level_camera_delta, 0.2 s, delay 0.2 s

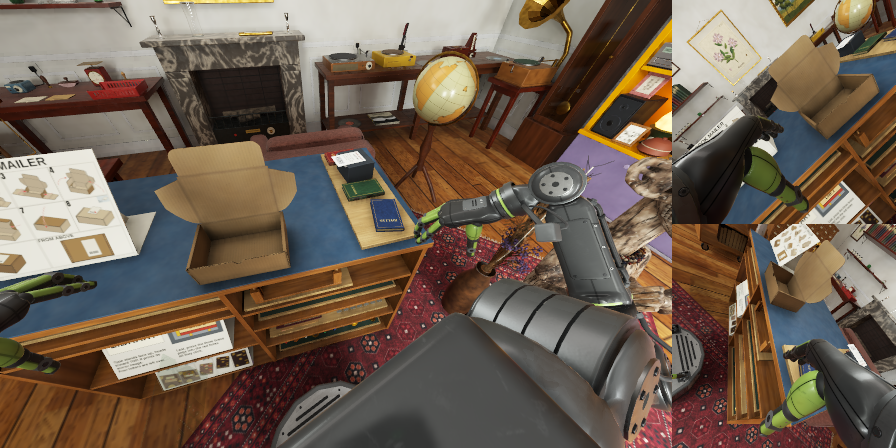R 249 412 321, -4 100 -1, -94 -3 35, 96, tips 16 -12 123, 21 101 126, 4 106 125, -12 107 122, -28 104 102. L -418 359 126, -2 94 34, 1 34 -94, 96, tips 15 12 123, 21 -106 124, 4 -106 126, -13 -107 121, -28 -104 102. Base. Head -31 47. Camera 1392, 0 73 68, 100 0 0

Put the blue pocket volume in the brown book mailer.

R501501502t500500500i500504498m500500500l500501500 L501500502500500500500t500499500i500500500m500500500r500500500l500500500 B541403625
